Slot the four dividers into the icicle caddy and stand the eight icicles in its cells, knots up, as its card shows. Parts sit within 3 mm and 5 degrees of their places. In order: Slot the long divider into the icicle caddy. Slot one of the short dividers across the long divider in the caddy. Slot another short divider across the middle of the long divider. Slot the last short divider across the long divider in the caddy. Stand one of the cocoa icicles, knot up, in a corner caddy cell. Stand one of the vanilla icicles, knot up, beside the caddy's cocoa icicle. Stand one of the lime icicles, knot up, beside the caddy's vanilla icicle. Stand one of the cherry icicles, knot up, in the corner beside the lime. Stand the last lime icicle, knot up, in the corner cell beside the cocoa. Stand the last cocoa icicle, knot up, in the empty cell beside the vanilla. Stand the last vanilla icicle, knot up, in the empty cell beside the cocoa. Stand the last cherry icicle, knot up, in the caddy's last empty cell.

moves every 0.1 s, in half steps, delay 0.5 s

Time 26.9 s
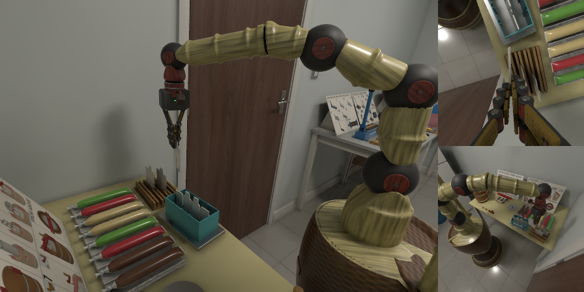C522 R467582446500600502408501461001e566499412

R536496451504540498500
R536496451502540499500
R537498453502540499500
R537498453502538499500
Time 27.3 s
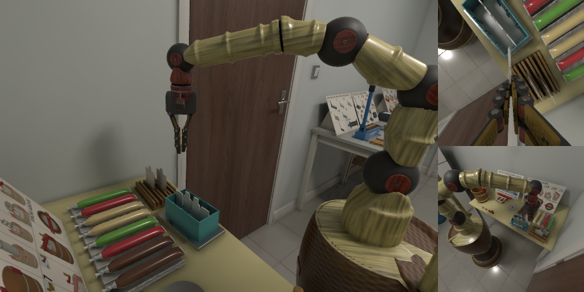C522 R474582436501600504401501489001e574495407

R537496453502538499500
R537496453502540499500
R539496452502540499500
R536498451502540499500
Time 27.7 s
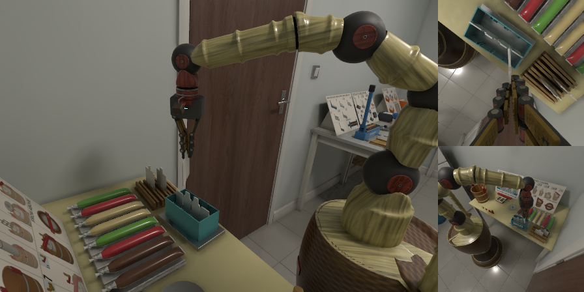C522 R481583426503600507401502517001e580493402

R535504454502538499500
R532514460502534499500
R523528473500522500500
R512536488500512500500
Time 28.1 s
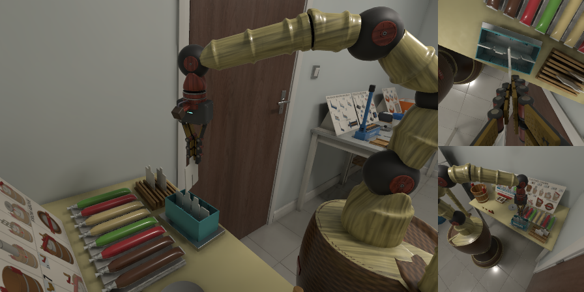C522 R488583417505600508410501543001e587491398

R505526497
hold
hold
hold
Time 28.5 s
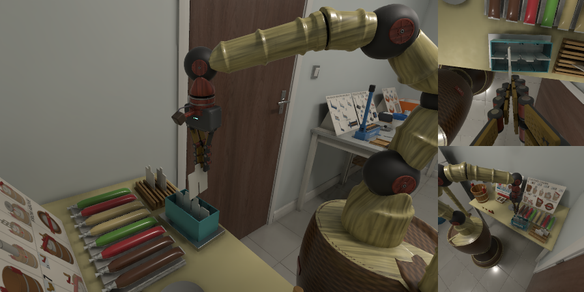C522 R495584407507599509424500565001e592490396

hold
hold
R502498504
R500498504
